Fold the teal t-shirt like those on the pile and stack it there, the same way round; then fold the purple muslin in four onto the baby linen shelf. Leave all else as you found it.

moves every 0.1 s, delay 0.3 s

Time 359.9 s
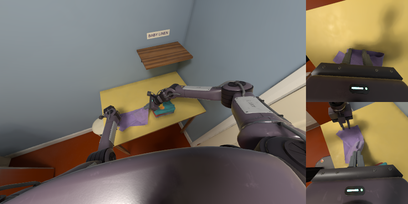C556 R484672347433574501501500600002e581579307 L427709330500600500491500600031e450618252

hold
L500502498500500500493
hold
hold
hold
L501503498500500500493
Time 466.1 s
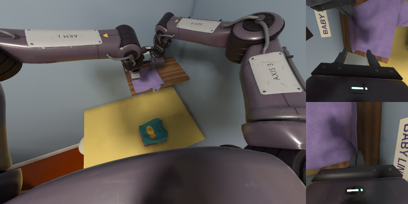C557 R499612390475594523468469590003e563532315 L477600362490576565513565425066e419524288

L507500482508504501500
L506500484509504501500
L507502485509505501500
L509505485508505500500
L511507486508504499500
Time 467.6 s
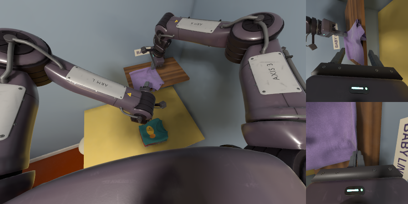C556 R499612390475594523468469590003e563532316 L494611341509536593497593464073e434536295

L512506500507502499500
L512506500506501499500
L511506501505500499500
L511505502505500499500
L511504502505500499500
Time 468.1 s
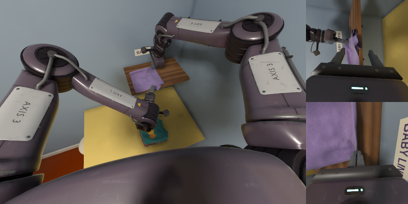C556 R499612390475594523468469590003e563532316 L502616341515522596496597478073e442543297

L512504502505500499500
L512504503504500499500
L511502503504500499500
L506501500
hold
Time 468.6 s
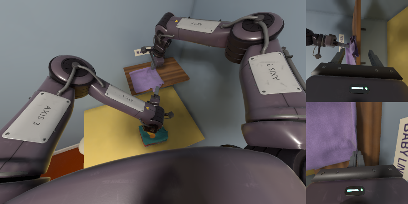C557 R499612390475594523468469590003e563532316 L508619343515514598498599486073e448549297

hold
hold
hold
hold
hold
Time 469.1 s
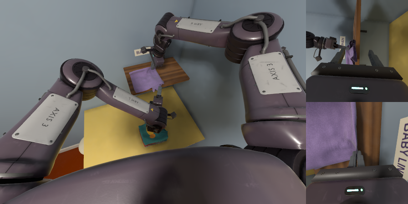C557 R499612390475594523468469590003e563532316 L511620344515510598499599490073e451550297

hold
Le500493500
Le496491500
Le495490500
Le495490500
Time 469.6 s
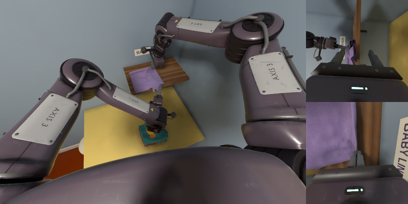C557 R499612390475594523468469590003e563532316 L511620345515510598499599490073e450550297

hold
Le497491500
hold
Le497493500
L499499499500501500500
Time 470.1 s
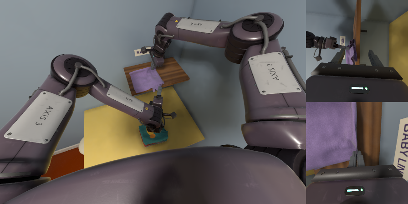C557 R499613390475594523468469590003e563532316 L511620344515510598499599490073e448548297

L499499499
hold
hold
hold
hold
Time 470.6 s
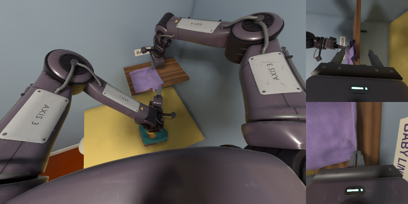C557 R499612390475594523468469590003e563532316 L511620344516511598498599490073e446545297

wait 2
L499499506e499496499
L500499515e497497500
Re495503500 L501498520e492515501
L502499521
L500498525
L499498523
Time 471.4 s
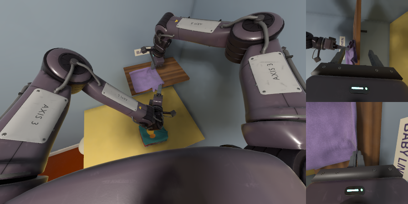C556 R499612390475594523468469590003e563532316 L511619349515511598498599489073e445545297

L501499520
L501500518
L500501517
L500502515
L499504511
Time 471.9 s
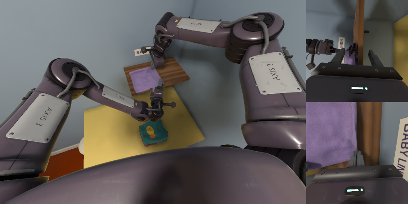C557 R499612390475594523468469590003e563532315 L512620362516510598498599490073e441552297

L499506508
L500507503
L500507499
L499506498
L499506499
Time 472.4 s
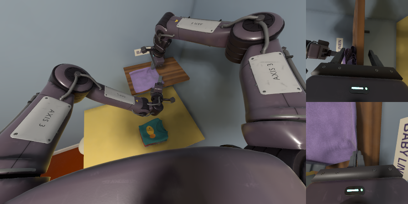C557 R499612390475594523468469590003e563532315 L512622369516510598498599490073e442555296

hold
L499501498
hold
hold
hold
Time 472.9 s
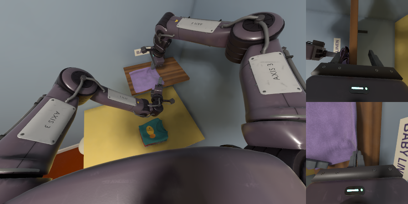C557 R499612390475594523468469590003e563532315 L513625369516510598498599490073e443557296

hold
L499500499
hold
L499500498
hold
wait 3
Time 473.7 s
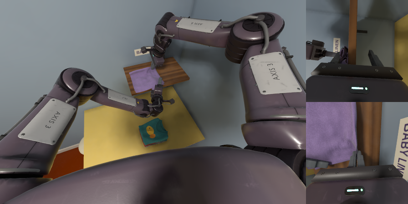C557 R499612390475594523468469590003e563532315 L513626369516511598498599490073e443557296

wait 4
L499500499
L499502499
hold
hold
hold
L499500498
L499501498
hold
hold
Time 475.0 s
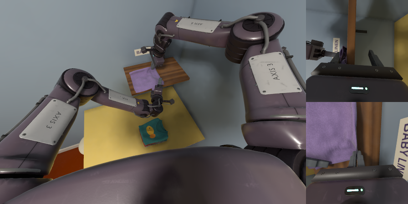C557 R499612390475594523468469590003e563532315 L512627369516510598499599490074e443558296

L500500498500500501500
hold
hold
hold
hold
hold
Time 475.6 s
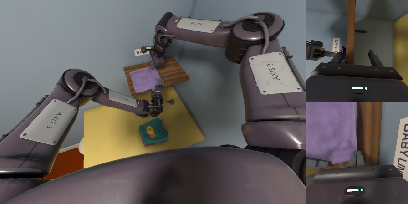C557 R499612390475594523468469590003e563532316 L513627369515511598498599490074e444558296

R500499496 L500500497
R501499494 L500501495
R502499492 L501501493
R502499491 L501499492
R502499491 L501498492
R501499491 L501499492
R501499490 L501499491
R502499489 L501499491
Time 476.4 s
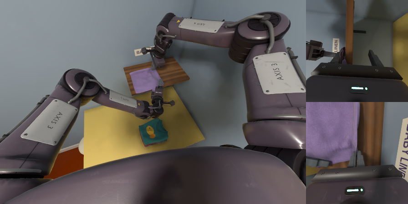C557 R500612387475594523468469590003e566532315 L513628367516511598498599489074e444558296

R502500489 L502499491
R502500490 L502499491
R502500490 L502499491
R502500490 L501499491
R502500491 L501499492
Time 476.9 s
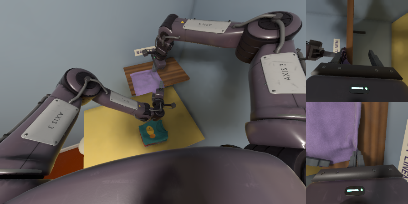C557 R501612383475594523468469590003e571531314 L514628363515511598498599490073e445557296

R501499492 L501499493
R500499494 L501500493
L500500494
L500499496
hold
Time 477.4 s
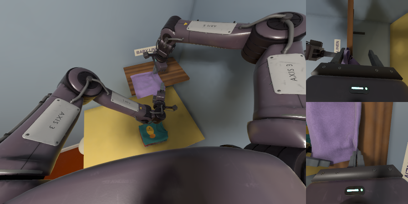C557 R502613379475594523468469590003e574531313 L516628359515511598498599490073e447557297

hold
hold
hold
hold
L499499499
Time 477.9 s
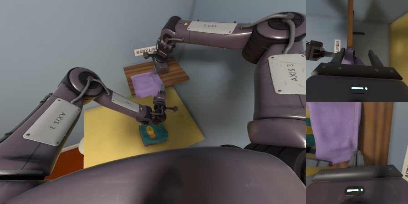C557 R502613379475594523468469590003e574531313 L516628358515511598498599490073e447557297

hold
hold
hold
hold
L500496498500500499500
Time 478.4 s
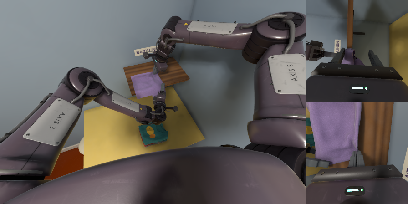C557 R502613379475594523468469590003e574531313 L516628358515511598498599490073e447557297

L501493497
L503493495
L505495494501500500491
R499499498 L506495495
L505495496500500500480
L502494496
L499494497500500500469
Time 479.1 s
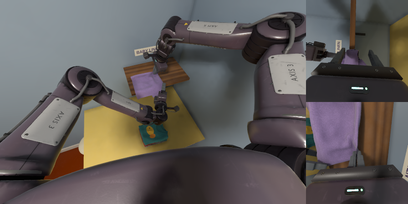C557 R502613379475594523468469590003e575531313 L518625357516510598498599490073e448556297

L498493499
L499493499500500499480
L499494499
L499495498500500500490
L499495498
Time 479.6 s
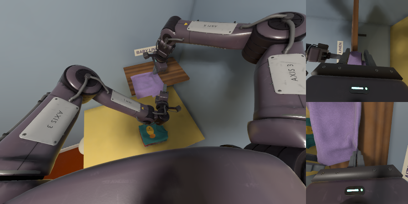C556 R502613379475594523468469590003e574531313 L519623356515510598498599490042e447555297

L499495499501500500490
L499495499501500500490
L499495498500500500494
L499496498500500500494
L499498499500500500494
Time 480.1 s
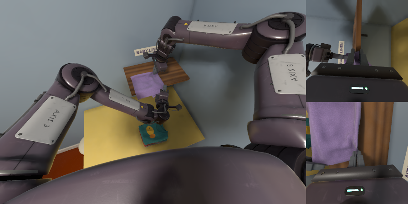C556 R502613379475594523468469590003e574531313 L519620356516510598499599490011e446554297

hold
L499499498500500500495
hold
hold
hold
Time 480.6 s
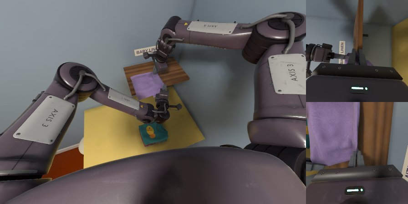C557 R502613379475594523468469590003e574531313 L519619356515510598498599490009e445553297

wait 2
R499496499 L499496499
R498493499501500500500 L498492500
R497491499502500500500 L497491500
R497491499 L495491500
R496491499502501500500 L495490500
R496490500 L495488500
R495490500502500499500 L494488500
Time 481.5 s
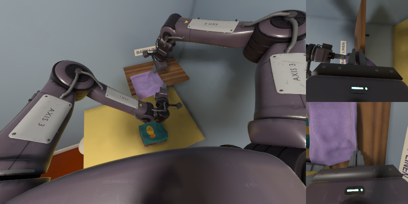C557 R502610379475594525468468589003e574530313 L518616356515511598498599490009e443552297

R494489499502500499500 L494488500
R494488498502501500500 L493487500
R494487499502501500500e493493500 L492486500
R493487499502500500500 L491485499
R492487499502500500500 L491485499
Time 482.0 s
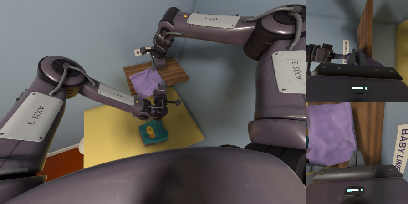C557 R499604379476593528469465588003e573528312 L515609357516511598498599490009e438548297

R491486499503501500500 L490484500
R489485499504501500500 L489483499
R488485498503500499500 L486482499499500500500
R486484498503500499500 L485481498
R484483498504501500500 L483481498
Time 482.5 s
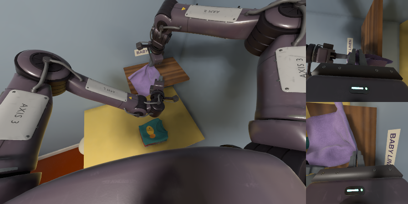C557 R495597380476591533470461587003e571524312 L511602358515511598498599489009e430543295

R483483497504501500500 L482481498499500500500
R483484497503501500500 L481482497
R482485497504501499500 L481483496
R482486496504501499500 L481483496499500500500
R482487495503501500500 L481484496
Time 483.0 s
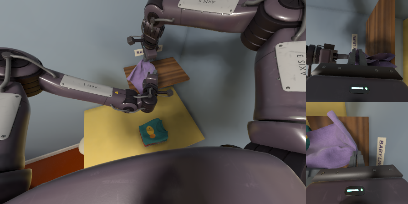C556 R488589380477589538470456585003e566521312 L503592358515513598498599487009e419540292

R481487495503500500500e481493498 L480485496
R481487495503500500500 L480485495499500500500
R481487495503501500500 L478485494
R480489494503501500500 L478487494
R480490494504501499500 L478488495499500501500
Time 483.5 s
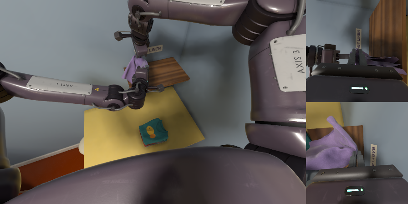C556 R478582378478587544471451582003e558517311 L492584356516514598498599486009e405539285

R481492495503501499500 L479490494
R480495494503501500500 L479494493499500500500
R481497494503501500500 L480495494
R482498494 L480497494
R482499493501500500500 L481498493
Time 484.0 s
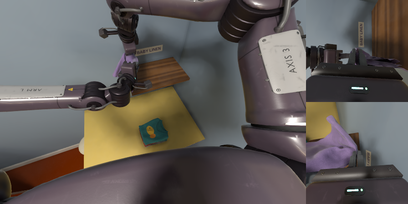C556 R465577376480584550472446580003e546515309 L479577353515517597498599483009e389541271

R482499493502500500500 L481498493e488496481
R483499494 L481498494e488496481
R483499494 L482499493
R484499494501500501500 L483499493
R485500494 L484500494
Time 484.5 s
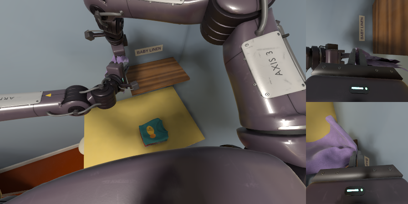C556 R454577373481583553472444578003e536515307 L467576350516517597498599483009e381539260

R486500494501500500500 L485499495
R487500494501500500500 L486499494
R489500495 L488499494
R494499496501500500500 L494499496
hold
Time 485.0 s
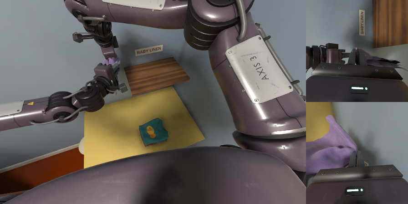C556 R446577371481582553472443577003e529517305 L458576348515517597498599483009e377540251

L502500500
hold
hold
hold
R502500498 L502499498
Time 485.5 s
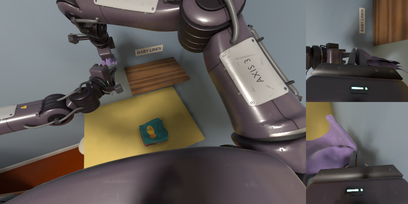C556 R443577370481582554472442577003e525517304 L456576347515517597498599483009e375541246

R503500498
L503500498
hold
hold
hold
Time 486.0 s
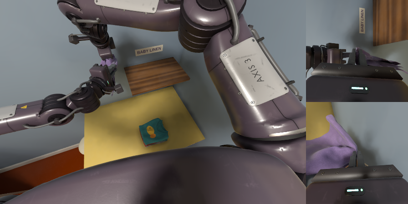C556 R444577370481582554472443577003e526517304 L456576347515517597498599483009e375541247

L501499499
hold
hold
hold
hold
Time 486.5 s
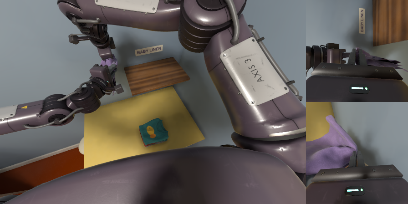C556 R444577370481582554472443577003e526517304 L456576347515517597498599483009e375541247

hold
hold
hold
hold
R502503499 L501504499
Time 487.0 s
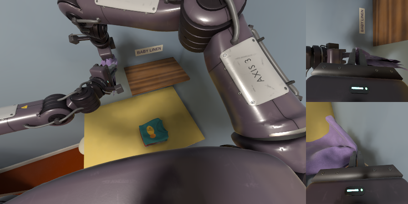C556 R444577370481582554472443577003e526517304 L456576347515517597498599483009e375541247

R502508499 L501509499
R502511499e497504501 L502512499e501508505
R502511500500500501500 L502512500e501510506
R501512499 L501513500e501513505
R502513499 L501514499e501515504
R502514500 L501516499e502513506
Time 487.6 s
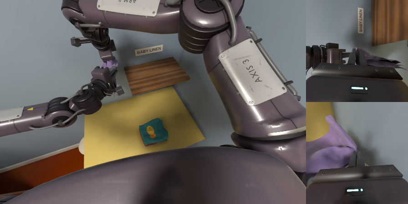C556 R444581370481582554472443577003e526518305 L456581347515517597498599483009e376544249

R501515500 L502516500
R501515500500500501500 L502516500
R501515500 L501517500e503511507
R502516500 L502518500499500501500e502515504
R501516500499499501500 L502518500
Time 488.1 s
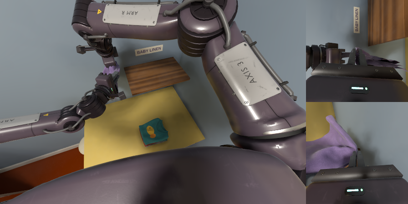C556 R443589371480582554473442577003e526522307 L456589348515517597498599483009e377551252

R501516501 L501519500
R502516502499499501500 L502519501
R502518501498499501500 L504519501
R503518502498499502500 L505520501
R504516502 L505518502e506518505
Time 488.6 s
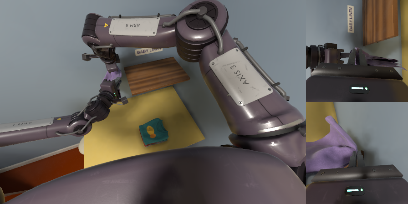C556 R443599372479582553473443578003e526527309 L456599348515518597497598482009e379557255

R505512502499499501500 L506515502
R505508501498499501500 L506511501
R506504502497499501500 L508507502
R509502503497499501500 L511505503
R512502504497499501500 L514504504
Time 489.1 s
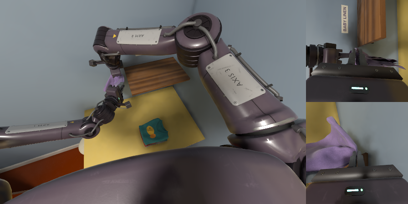C556 R444608373476584550472445579003e528532311 L457609350515518597497598482009e382565258

R515502504497499501500 L516503505
R517501504497499501500 L517503505
R517500504497499500500 L518502504
R516499504497499500500 L518501503
R515499504e507498502 L516500503e511503513
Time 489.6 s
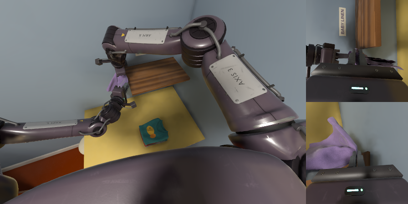C556 R448609376474586545472449581003e532533312 L463612353515518597497598482009e386568263

R514500502498500501500 L514500503e511501512
R509499501 L509499501
R504499499 L504499500
hold
hold
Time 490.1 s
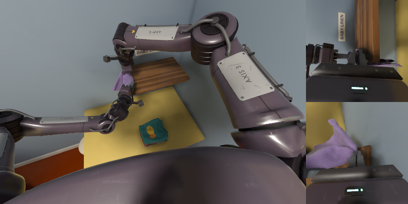C556 R456610379473588540471453583003e538532314 L471613355515518597497598482009e392570270

hold
hold
hold
hold
hold
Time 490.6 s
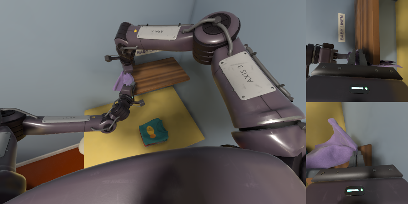C556 R457610379473588540471453584003e539532314 L472613356515518597497598482009e392570270

hold
hold
hold
R505499500 L505499499
R508499502499499500500 L509500500
R510499503 L511500502
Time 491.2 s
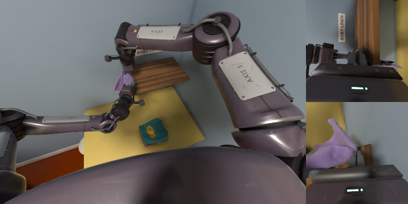C556 R457610379473588540471453584003e539532314 L472613356515518597497598482009e392570270

R511500502498500500500 L512499502
R512500502498500500500 L512499502
R512499502498499500500 L513500502501500500500
R513499502498499500500 L513500502
R514499503498500500500 L514499502
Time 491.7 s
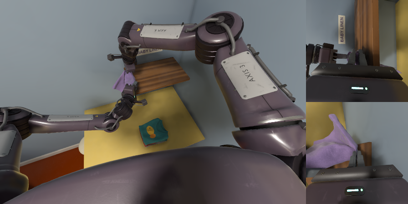C556 R460610380473589537471456585003e542532315 L476613357515518597497598482009e395572273

R515499504498500500500 L515499503
R515499503498499500500 L516500503
R516499503498499500500 L516500504e513503509
R517499503498500500500 L517499504e513502509
R517500504 L517499504e514504508
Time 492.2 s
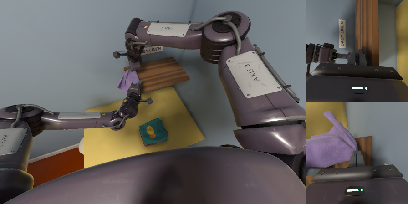C556 R466610383473590534470459586003e545532315 L482613359515517597497599483009e400574276

R517500504499500499500 L517499503500500499500e514505507
R517499503 L517500503
R518499504 L517500503500500500500
R518499504 L518500503
R518499504499500500500 L518499504
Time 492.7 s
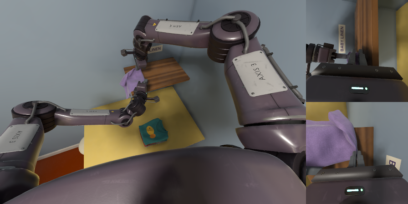C557 R475610385473591531469462587003e550532316 L491614362515517597498599483009e407576281

R517499504 L518499504
R517499504 L517499504
R516499503 L516499503
R516499503499500499500 L516500503
R516499503 L515500503
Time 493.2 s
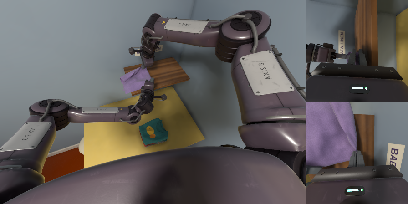C557 R485610389473592529469463587003e557532316 L502614365515517597498599483009e417579285

R515499503 L514499503
R515500503 L514499503
R514500503499500500500e501499499 L514499503
R513500502 L513499502
R512499502 L512499502
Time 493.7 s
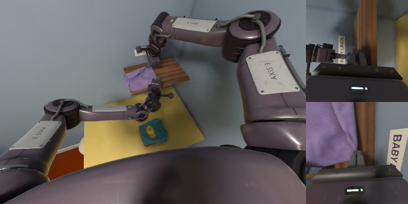C557 R494610392474592529468464588003e562532315 L510614368515517597498599483009e424581286

R511499502 L511499502
R510499501 L511499501
R509499501 L509499501e510500502
R508499501499500499500 L507499501
L504498500
